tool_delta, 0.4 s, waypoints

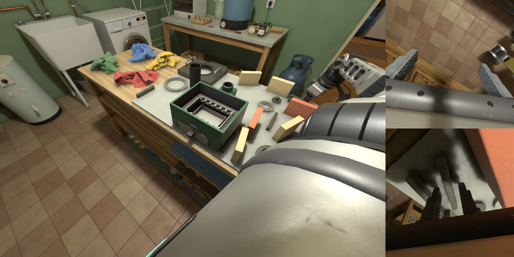R 522 430 520, -11 98 18, -86 0 -51, 32. L -414 183 61, -16 97 20, 91 23 -35, 110. Base. Head -38 50. Camera 473, 0 77 64, 100 0 0

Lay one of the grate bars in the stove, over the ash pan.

R500499504500500500468 L500500500 B500500500
